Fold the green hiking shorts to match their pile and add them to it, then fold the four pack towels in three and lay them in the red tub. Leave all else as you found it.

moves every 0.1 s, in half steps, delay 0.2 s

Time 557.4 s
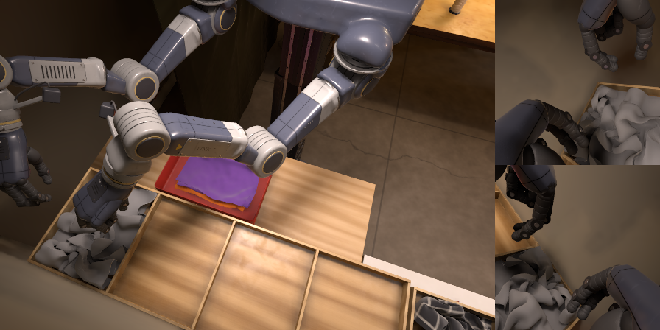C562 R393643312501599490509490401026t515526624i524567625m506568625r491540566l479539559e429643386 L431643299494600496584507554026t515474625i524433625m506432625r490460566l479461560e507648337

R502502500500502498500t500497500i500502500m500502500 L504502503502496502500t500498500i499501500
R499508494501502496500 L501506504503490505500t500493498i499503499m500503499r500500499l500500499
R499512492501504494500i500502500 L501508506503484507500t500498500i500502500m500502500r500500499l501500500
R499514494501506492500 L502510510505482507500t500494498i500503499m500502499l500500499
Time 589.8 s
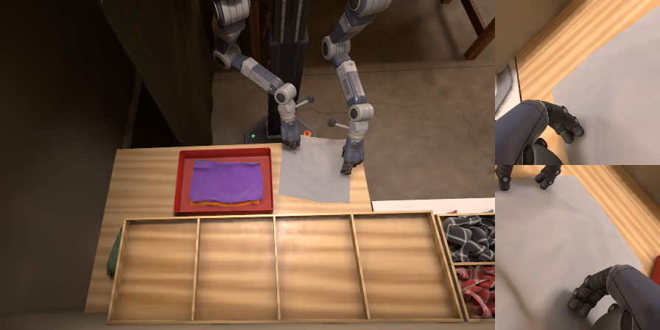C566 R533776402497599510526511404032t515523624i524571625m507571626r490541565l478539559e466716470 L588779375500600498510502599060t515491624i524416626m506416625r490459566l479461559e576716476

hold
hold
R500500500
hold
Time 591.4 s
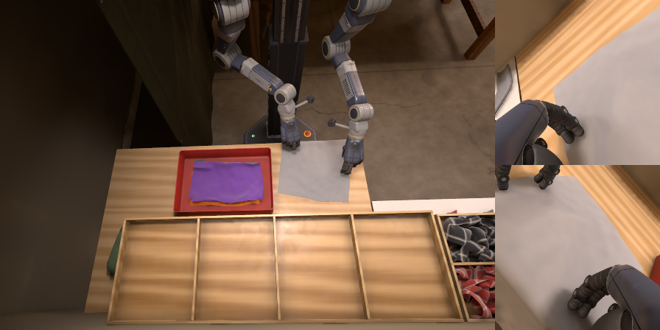C566 R533776401497599510526511404032t515523624i524571625m507570626r490540566l478539559e466716470 L588779375500600498510502599060t515491624i524416626m506416626r490459566l479461559e576716476

hold
hold
hold
Lm500500499
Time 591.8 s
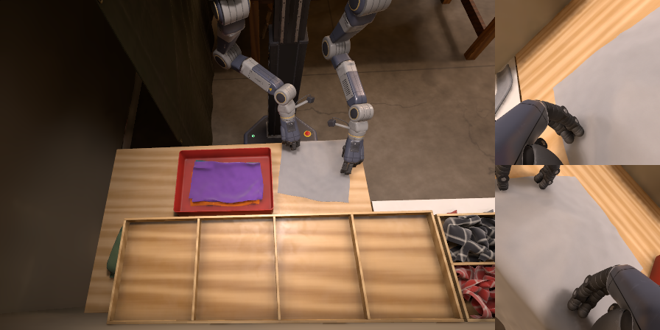C566 R533776401497599510526511404032t515523624i524571625m507570626r490540566l478539559e466716470 L588779375500600498510502599060t515491624i524416626m506416625r490459566l479461559e576716476

hold
hold
Lm500500501
hold
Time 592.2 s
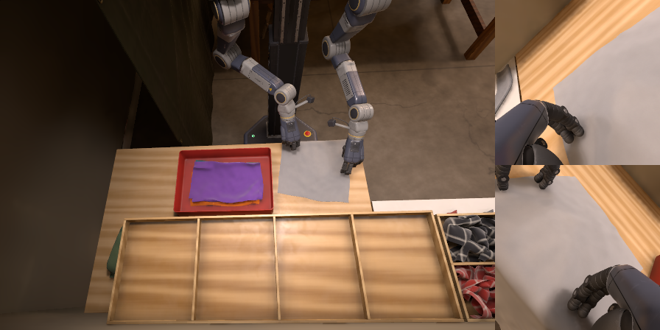C566 R533776401497599510526511404032t515523624i524571625m507570626r490540566l478539559e466716470 L588779375500600498510502599060t515491624i524416626m506416625r490459566l479461559e576716476

hold
hold
hold
Lt499498501
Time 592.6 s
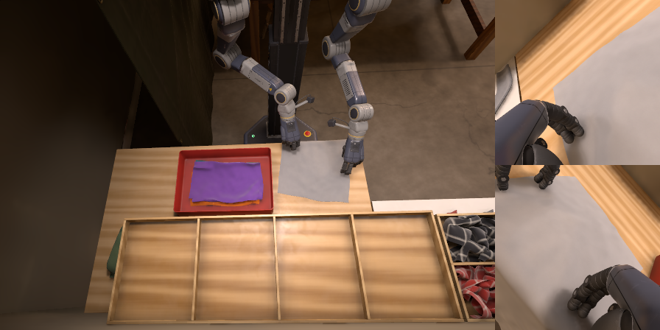C566 R533776401497599510526511404032t515523624i524571625m507570626r490540566l478539559e466716470 L588779375500600498510502599060t515491624i524416626m506416626r490459566l479461559e576716476

hold
hold
R498488499498504499500t500492500i500508500m500508500
R498476496496508500500t500486500i500514500m500514500 Lt500499500i500501500m500501500
R495476492494510499500 Lt500495499i500503500m500504499r500500499l500500499
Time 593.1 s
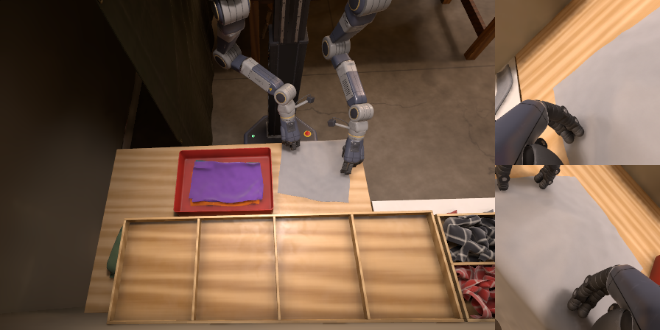C566 R533776401497599510526510404033t515523624i524571626m507571626r490540566l478539559e466716471 L588779375500600498510502599060t515491625i524416626m506416626r490459566l479461559e576716476

R491480488494514499500 Lt501489499i499506500m500506499r500500497l500500497
R491490481493518500500 Lt501486499i499507500m500507499
R491498476493520500500 Lt500490499r500500497l501500497
R489500471494520499500 Li500504500m500504500r500500497l501499498
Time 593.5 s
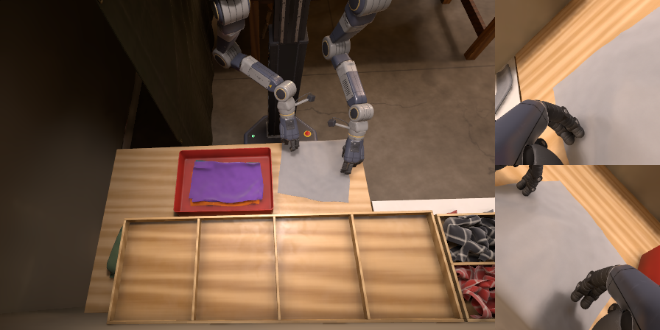C566 R532771399499600506517506402059t515510624i524584626m507584626r490540566l478539559e466716471 L588779375500600498510502599052t515488624i523420626m506420625r490459564l479461558e576716476

R490500466494520499500 Lt500496500m500503500l501499498
R489502463495518501500 Lt500498500r500499497l500499498
R491502464495516501500 Lr500499499
R492500470496514500500 Li501501500r500500501l500500501
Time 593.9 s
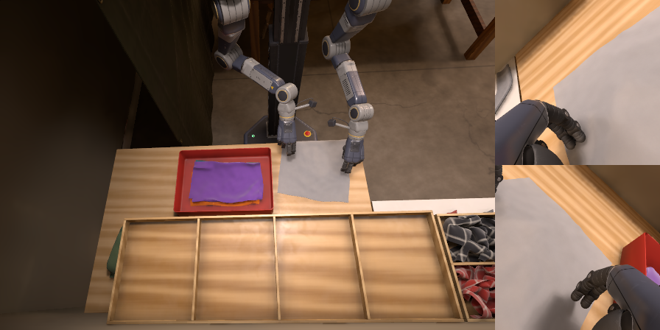C566 R530771392500600501501501400060t515509624i524584625m507584626r490540566l478539559e468717468 L588779375500600498510502599042t515483624i523425626m506425625r490459561l479460555e576716476

R494502478496510500500 Lt500499501
R497502489 Lr500500502l500501502
R499500497 Lr500500502l500501502
R500500500500500500500 Lm500501501r500500502
